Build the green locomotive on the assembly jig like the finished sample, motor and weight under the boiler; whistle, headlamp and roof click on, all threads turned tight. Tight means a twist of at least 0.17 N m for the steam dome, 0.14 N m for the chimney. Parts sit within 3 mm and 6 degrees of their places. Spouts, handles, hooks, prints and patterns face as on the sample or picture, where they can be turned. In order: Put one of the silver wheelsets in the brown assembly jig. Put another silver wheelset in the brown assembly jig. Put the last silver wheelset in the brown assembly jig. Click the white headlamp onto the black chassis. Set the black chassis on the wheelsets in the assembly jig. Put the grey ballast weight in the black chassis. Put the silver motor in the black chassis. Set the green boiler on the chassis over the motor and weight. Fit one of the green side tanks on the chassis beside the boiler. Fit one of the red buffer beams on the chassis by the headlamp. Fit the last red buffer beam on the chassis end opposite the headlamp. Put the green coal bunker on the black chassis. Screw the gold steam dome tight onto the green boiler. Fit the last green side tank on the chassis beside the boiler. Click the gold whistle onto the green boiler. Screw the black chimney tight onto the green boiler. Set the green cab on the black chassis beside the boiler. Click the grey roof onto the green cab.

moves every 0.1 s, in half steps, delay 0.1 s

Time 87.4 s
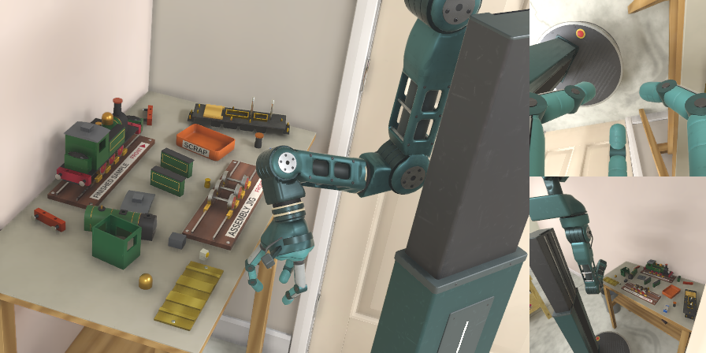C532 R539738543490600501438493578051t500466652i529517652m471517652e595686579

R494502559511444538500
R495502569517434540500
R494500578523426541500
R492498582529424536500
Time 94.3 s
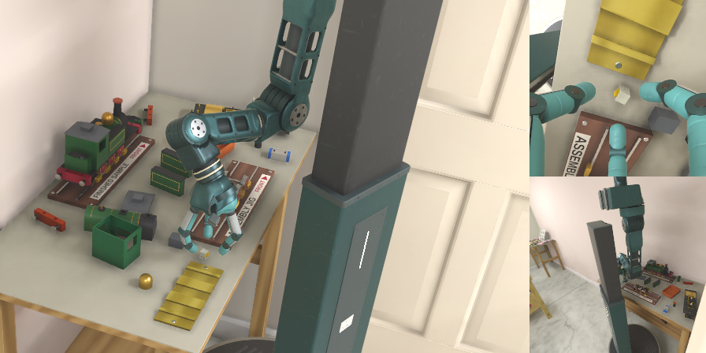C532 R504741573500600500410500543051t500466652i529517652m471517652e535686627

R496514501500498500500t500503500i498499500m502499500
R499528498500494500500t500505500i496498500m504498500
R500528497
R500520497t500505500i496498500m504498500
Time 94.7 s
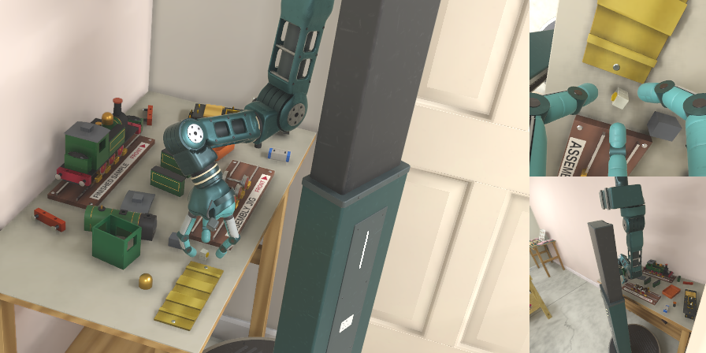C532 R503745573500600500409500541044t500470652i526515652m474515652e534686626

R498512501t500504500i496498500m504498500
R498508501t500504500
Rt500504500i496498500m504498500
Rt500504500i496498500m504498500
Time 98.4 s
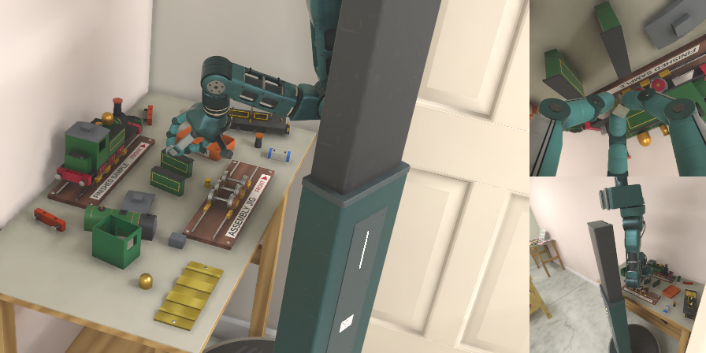C532 R478727646443580520420452465011t500487651i513507652m487507652e561683632

R527488615527500476500
R540486612520506473500
R555484608514512473500
R563484601510514474500
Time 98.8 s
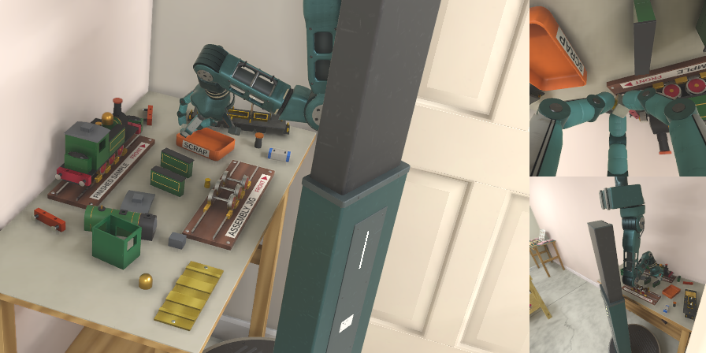C532 R485724670458584533413473459011t500487651i513507652m488507652e556684626

R570484595505518475500
R573482592501522476500
R581484589498524478500
R584486586495526481500
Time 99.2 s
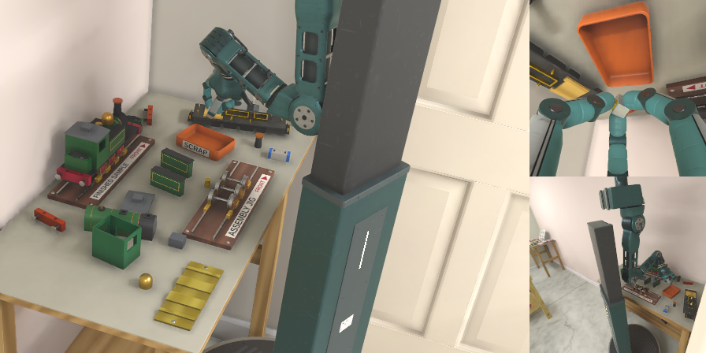C532 R501721689477590538405489470011t500487651i513507652m488507652e548685625

R589490582493526482500i485492491m516492491
R590492581489528483500i485492491m516492491
R593500579483526486500i485492491m516492490
R592506577475526489500i485492491m516492490
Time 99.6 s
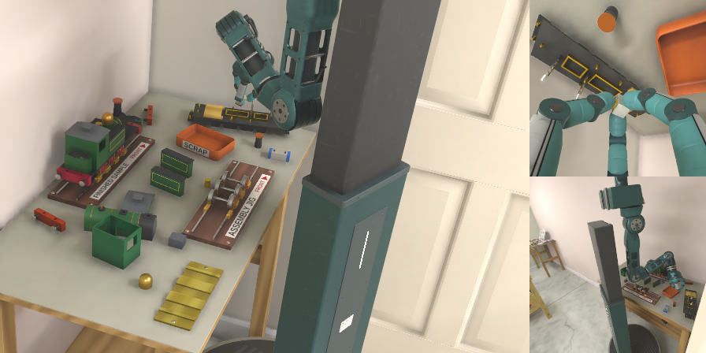C532 R520719705494594534401498488011t500487651i513507651m488507652e539686633

R588518570471522493500i485492491m516492490
R579526562466520497500i485492491m516493491
R568536551464512501500i485492491m516493491
R553542539465506505500i485492491m516493491
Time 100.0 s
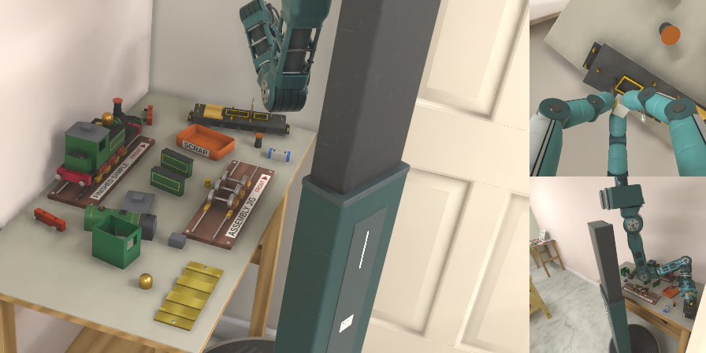C532 R538723717501599513400501503011t500487651i513507651m488507652e535684651

R532546523477504503500m516493491
R512544508490502500500m516493491
R500538500m516493491
R499528498m516493491
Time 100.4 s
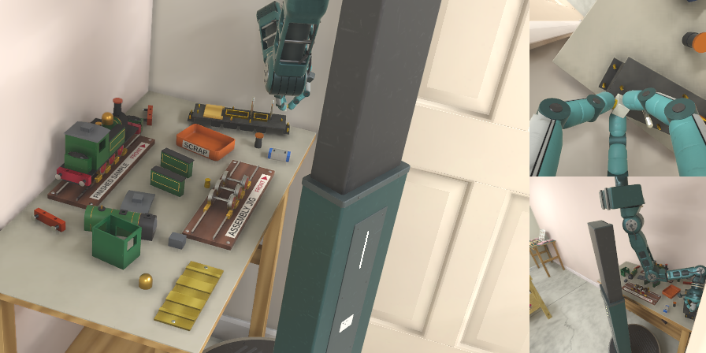C532 R543734721499600498400499504011t500487651i513507651m488507652e536682658

R499514498m516493491
R500504500m516493491
Rm516493491
Rm516493491
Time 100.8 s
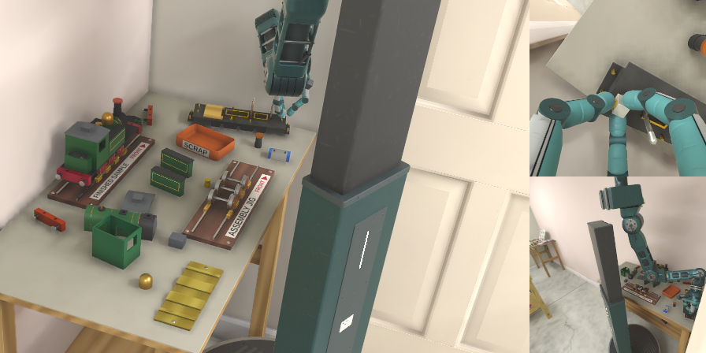C532 R543735721499600498400499504011t500487651i513507651m488507652e536682658

Rm516493491
Rm516493491
R499502498i484492492m516493491
R497506497498502501500i484492492m516493491
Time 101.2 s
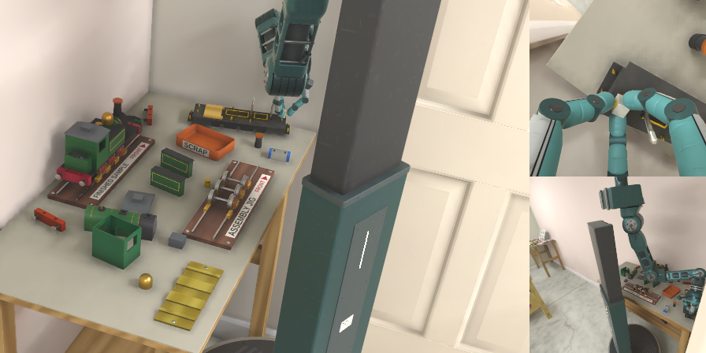C532 R543735721499600498400499504011t500487651i513507652m488507652e536682657

R497510497497502503500i484492491m516493491
R499510498i484492491m516493491
R500510500i484492491m516493491
R500510500i484492491m516493491
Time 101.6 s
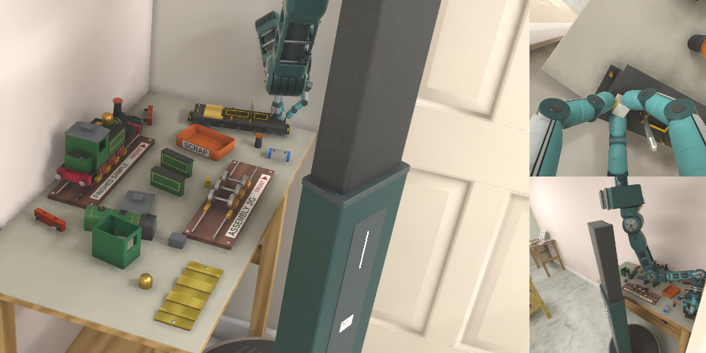C532 R543738720498600497400498505011t500487651i513507652m488507652e536682658

R500510500i484492491m516493491
R500508500i484492491m516493491
R500508500t500509496i484492491m516493491
Ri484492491m516493491
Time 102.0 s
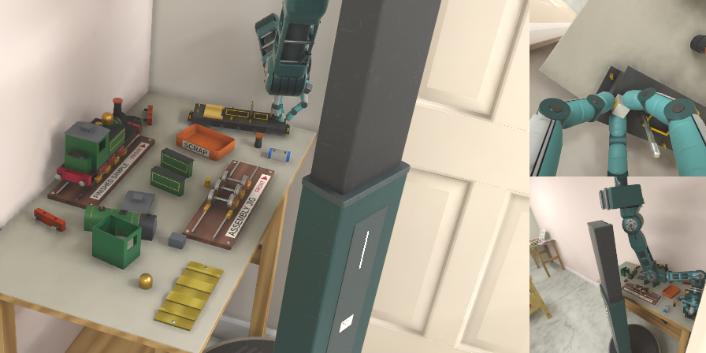C532 R543739720498600497400498505011t500487651i513507652m488507651e536682658

Ri484492491m516493491
Ri484492491m516493491
Ri484492491m516493491
R498500501i484492491m516494491 B500500500
Ri484492491m516494491
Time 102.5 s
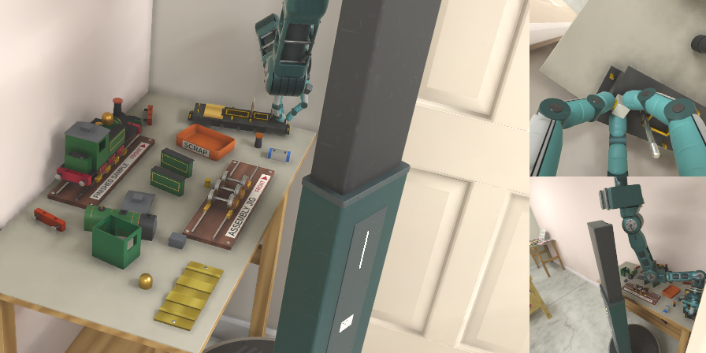C532 R543738721498600497400498505011t500487651i513507652m488507651e536682658

Ri484492491m516494491
Ri484492490m516494491
R500500500i484492490m516494491
Ri484492490m516494491
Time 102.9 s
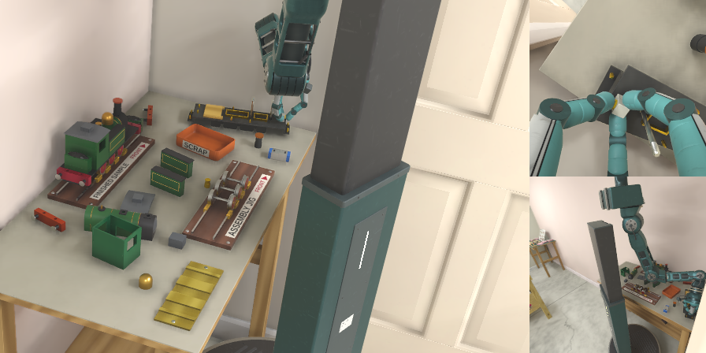C532 R543738721498600497400498505011t500487651i513507651m488507651e536682658

Ri484492491m516494491
Ri484493491m516494491
Ri484493491m516494491
Rt500505498i491496496m509496496
Rt500501500i499500500m501500500
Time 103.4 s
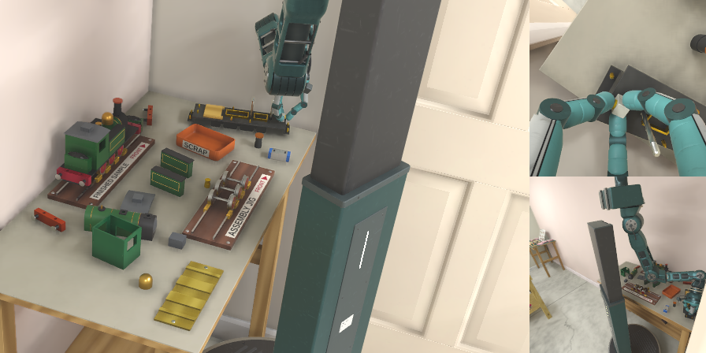C532 R543738721498600497400498505012t500487652i513508652m487507652e536682658

Rt500499500i501500500m499500500
Rt500498500i501501500m499501500
Rt500498499i501501499m499501499
Rt500498500m498501500
Rt500498500i501501500m498501500
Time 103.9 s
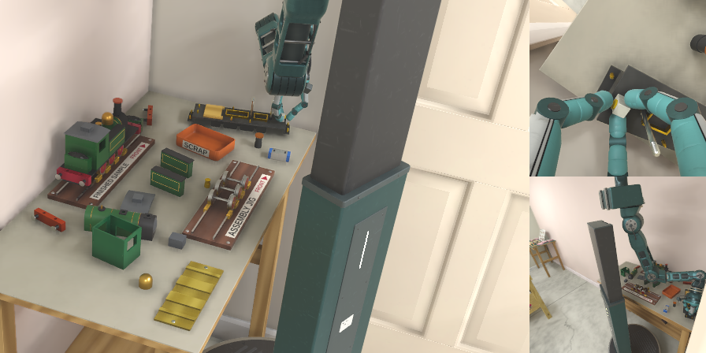C532 R543738721498600497400498505016t500485651i515509652m485508652e536682658

Ri501501500
R500502500t500498500
R502504499t500498500
R500500497502500499500t500498501i501500501
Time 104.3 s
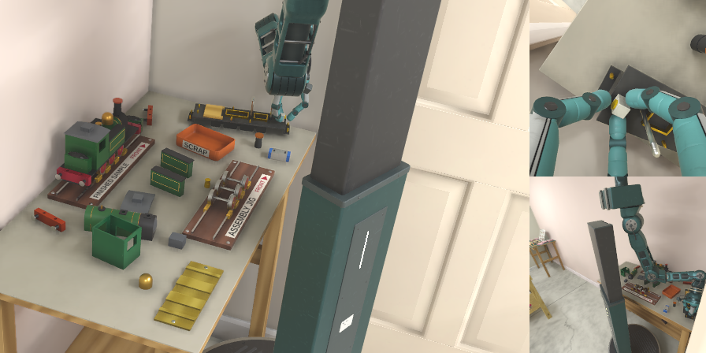C532 R543739721498600497400498505020t500483652i516509652m484509652e536682658

R499488498505502496500t500498501
R497478500m499500501
R497474500503500497500
R497480500
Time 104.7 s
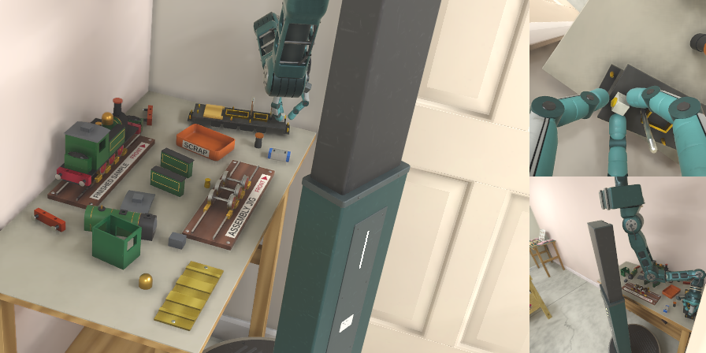C532 R543736720500600499400500506022t500480652i517510653m483510652e535682657

R497490500
hold
hold
Rt500502500i498499500m503498500
R500498500t500505500i495497500m505497500
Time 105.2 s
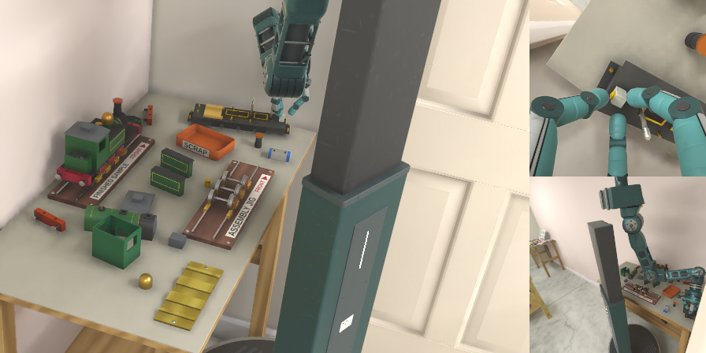C532 R542734720500600500400500506022t500480653i517510653m483510653e535682657

Rt500505500m505497500
Rt500505500i495497500m505497500
R498500501t500505500i495497500m505497500
Rt500505500i495497500m505497500
